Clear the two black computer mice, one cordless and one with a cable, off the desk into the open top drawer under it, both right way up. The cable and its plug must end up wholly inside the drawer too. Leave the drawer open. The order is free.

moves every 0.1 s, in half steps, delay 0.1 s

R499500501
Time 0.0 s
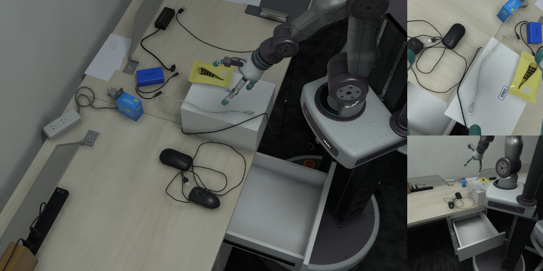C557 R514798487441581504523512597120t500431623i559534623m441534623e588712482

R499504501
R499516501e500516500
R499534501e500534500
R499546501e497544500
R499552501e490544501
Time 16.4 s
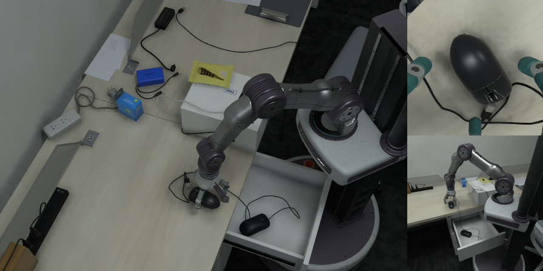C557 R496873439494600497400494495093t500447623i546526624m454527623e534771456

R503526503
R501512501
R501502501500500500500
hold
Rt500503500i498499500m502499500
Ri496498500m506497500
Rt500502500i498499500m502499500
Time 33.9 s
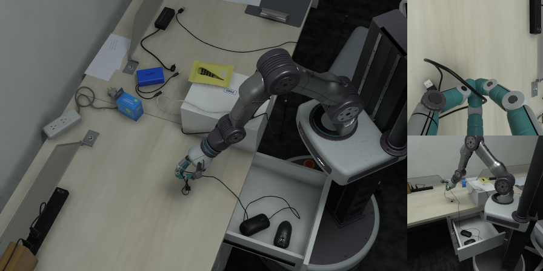C557 R479847443435573478440468573000t500495623i504502623m496502624e543757465

R506492503
R500500503500500500500
hold
hold
hold
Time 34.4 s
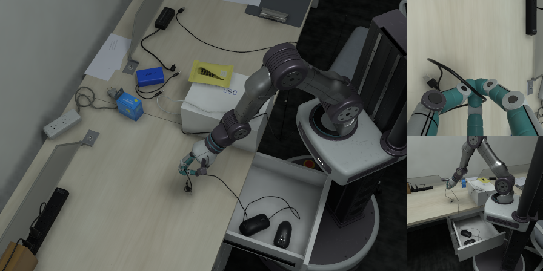C557 R480844443435572478440467573000t500495623i504502623m496502624e546754466

hold
hold
hold
hold
hold
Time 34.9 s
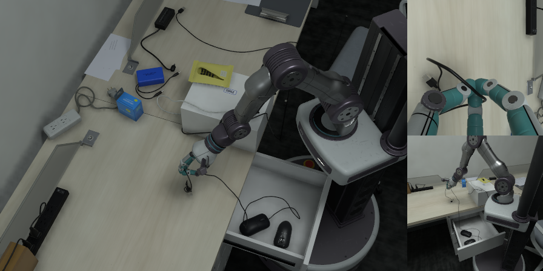C557 R480844443435572478440467573000t500495623i504502623m496502624e546754466

hold
hold
hold
R507476502
R514452503500498500500
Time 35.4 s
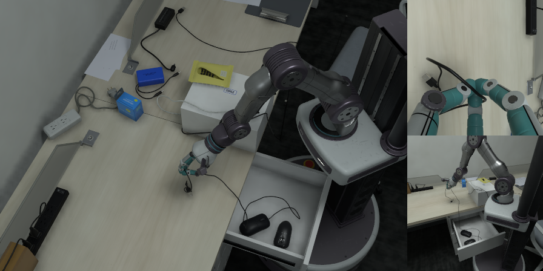C557 R480844443435572478440467573000t500495623i504502623m496502624e546754466

R528430504501496499500
R541416506501496499500
R556412508501494499500
R566418509503494497500
R576430508503494494500
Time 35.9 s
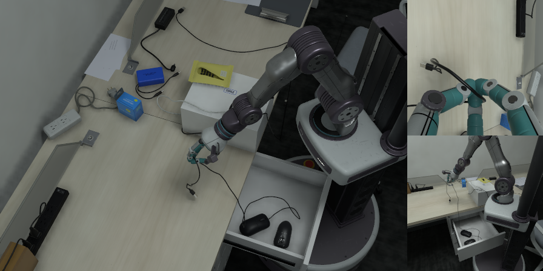C557 R489826444435573477437467570000t500495623i504502623m496502624e563743471

R585442509505492490500
R593456512506490486500
R599472512506490483500
R600494511508488479500
R599514509512488475500
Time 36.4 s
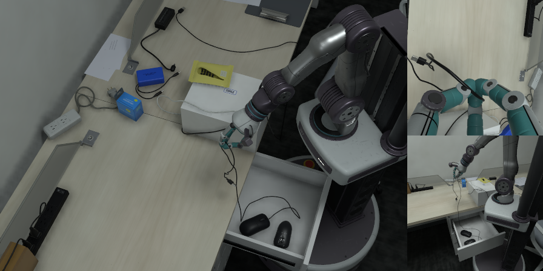C557 R513813447443579476430469564000t500495623i504502623m496502624e589737480

R589536510514488471500
R576552508517488468500
R559560505517490465500
R547562503518492464500
R539570504520492465500
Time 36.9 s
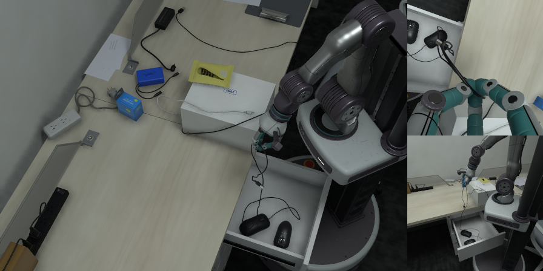C557 R535823450467593482417481553000t500495623i504502623m496502624e594737482

R535580505518492467500
R530588505520494468500
R524594505517496471500
R520600506515498475500
R517602509512498481500
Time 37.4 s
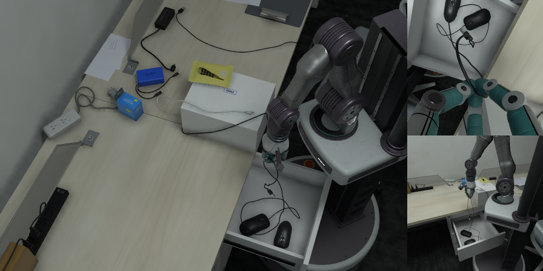C557 R545845451497600498411498546000t500495623i504502623m496502624e573740470

R514602512509500486500
R511602512505500490500
R510602510502502496500
R508602512
R508602512497502503500
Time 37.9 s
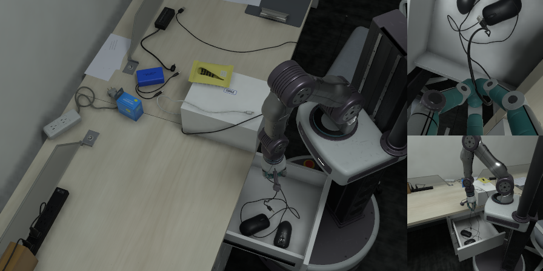C557 R548873454509599506411505546000t500495623i504502623m496503624e547759453

R507602513496504507500
R507602513492504512500
R507602513489504518500
R508600512488504519500
R507596510489504518500
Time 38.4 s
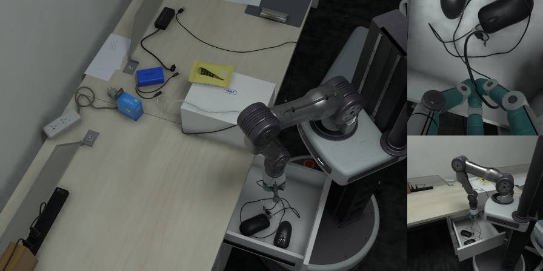C557 R550901456502600501413501549000t500495623i504502623m496503624e530791446

R504588507491502514500
R503578506494502511500
R503564506496502507500
R503552506497500506500
R500538503497500506500
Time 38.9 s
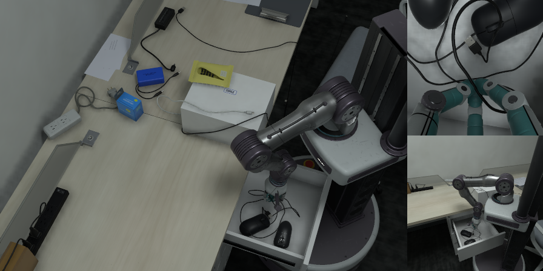C557 R551923458491599495414495551000t500495623i504502623m496503624e528820446

R500524503
R501512501499500501500
hold
hold
hold
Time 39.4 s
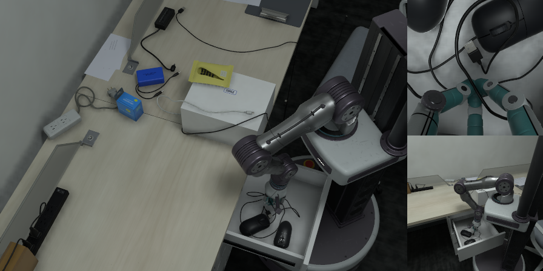C557 R551929458488599493414493551000t500495623i504502623m496503624e529826446

Rt500508496i488493492m513493491
Rt500485504i510506502m491505502
Rt500459504i538522503m462522503
Rt500448501i549528500m452528500
Rt500458497m459524497
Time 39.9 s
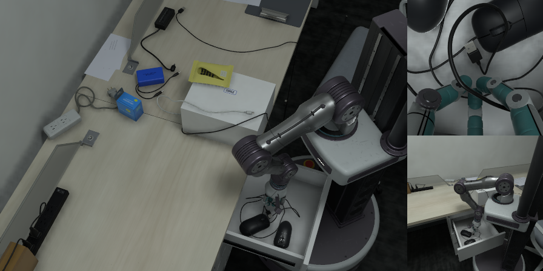C557 R551929458488599493414493551020t500481627i513508626m487508626e529826446

Rt500476495i523513495
hold
hold
hold
hold
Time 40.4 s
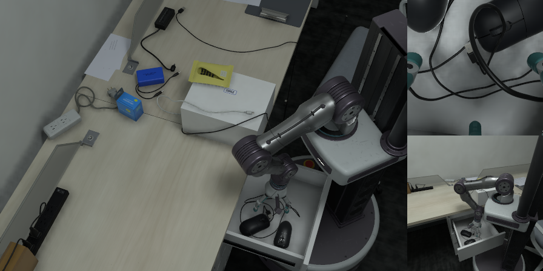C557 R551929458488599493414493551111t500438623i554531623m446531623e529826446

hold
hold
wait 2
R499488501
R499474501
R499456501501500499500
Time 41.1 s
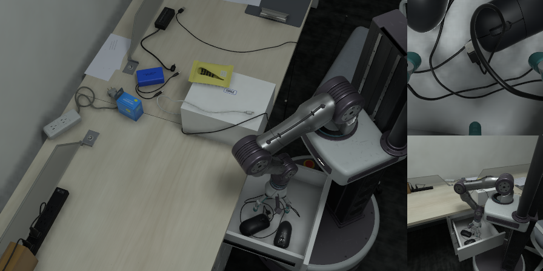C557 R551929458488599494414493551112t500437623i554531623m446531623e528826446

R500442503
R499428501502500496500
R499422501503500494500
R499432501503500494500
R500450503502500496500
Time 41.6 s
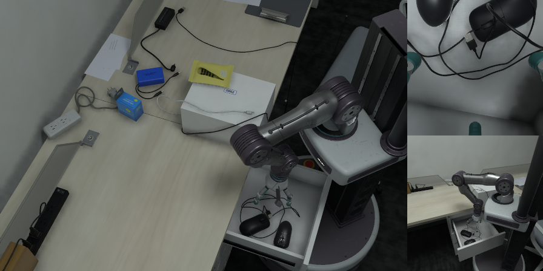C557 R551912458491599495414495551112t500437623i554531623m446531623e527809446

R501472501
hold
R499500501501500499500
hold
R500500503500500500500
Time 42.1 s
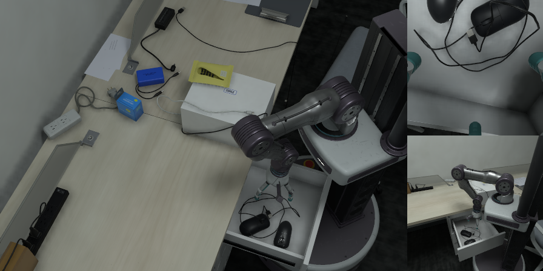C557 R551906458493600496414496551112t500437623i554531623m446531623e528801446

hold
hold
R499488499504498493500
R497474494508496488500
R497448479508490488500
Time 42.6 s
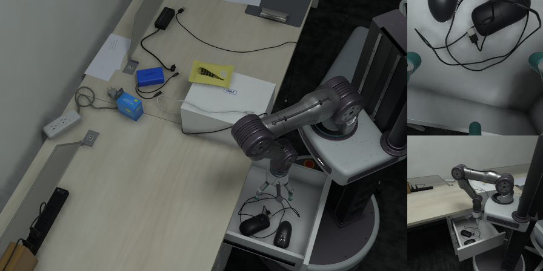C557 R551905458495600497414497550112t500437623i554531623m446531623e528799446

R497424465506484489500
R495416447502478496500
R492420439497474503500
R491428435494474508500
R492436436491476511500
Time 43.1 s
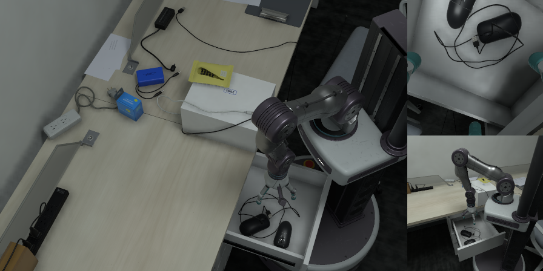C557 R550887447500600501407500536112t500437623i554531623m446531623e542773441

R498450450488482511500
R500464467490490510500
R499480484493496507500
R500494494497498503500
R500500500
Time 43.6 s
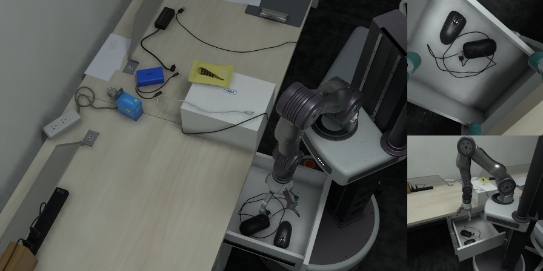C557 R549875435492599492403494523112t500437623i554531623m446531623e554761442

hold
hold
hold
R496518507501508499500t500513500i489494500m510494500
R488538514502518496500
R484554518494524503500t500511500i490494500m510494500
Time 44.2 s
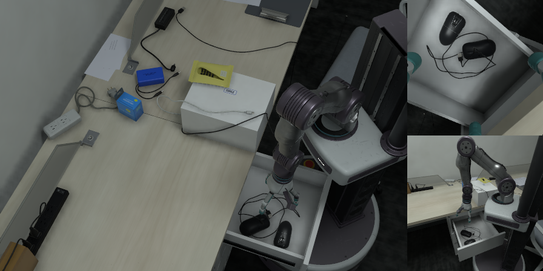C557 R549876436493599492403495525108t500440623i552530623m448530623e553762441

R481564521485528511500t500505500i490494500m510494500
R482572522481528515500t500504500i489494500m510494500
R481572521482526516500t500504500i490494500m510494500
R480572519481524518500t500506500i490494500m510494500
R478574515480522519500t500508500i496498500m509495500
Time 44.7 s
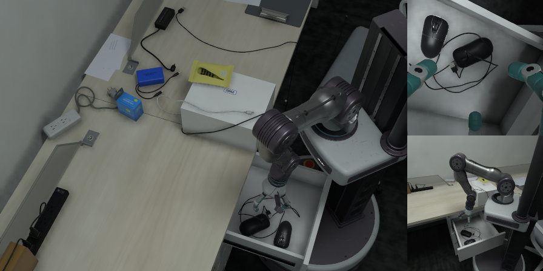C557 R544894440482597485413491548074t500453623i535520623m464521623e539784437

R478574512478520520500t500509500i496497500m504497500
R480574508478516523500t500509500i496498500m503498500
R480570502481512521500t500502500i495497499m504498499
R479564498485508516500t500505499i490494498m510494498
R480552496491504511500t500502500i499499500m502499500
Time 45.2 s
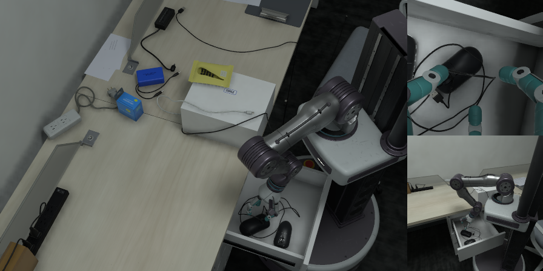C557 R538913441462588472424487563054t500464623i528516623m472516623e532816438

R483542494494502505500t500507499i495497499m505497499
R486530494t500503500i504502501m496503501
R490522495
R494510497
R499502501500500500500
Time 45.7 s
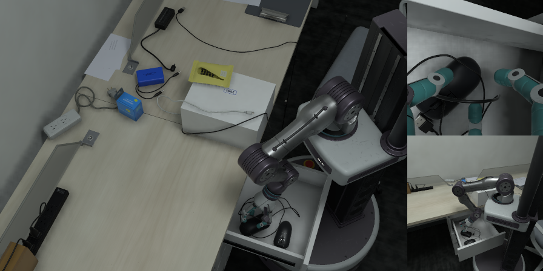C557 R533923439457585469426486566047t500469623i525515623m475515623e533827440

hold
Rt500504500i496498500m504497500
R500500500
Rt500504500i496498500m505497500
Rt500504500i496498500m505497500
Rt500504500i496498500m505497500
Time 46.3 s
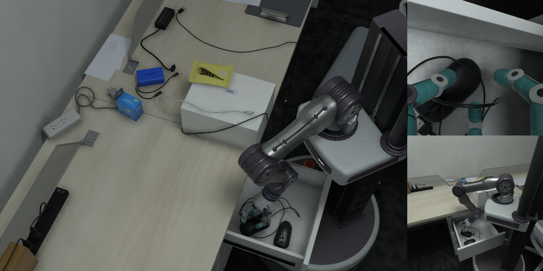C557 R533924439457585469426486566041t500472623i524514623m477513623e533827440

Rt500504500i496498500m505497500
Rt500504500i496498500m505497500
Rt500504500i496498500m505497500
Rt500504501i496498500m505497500
Rt500504501i496498500m505497500
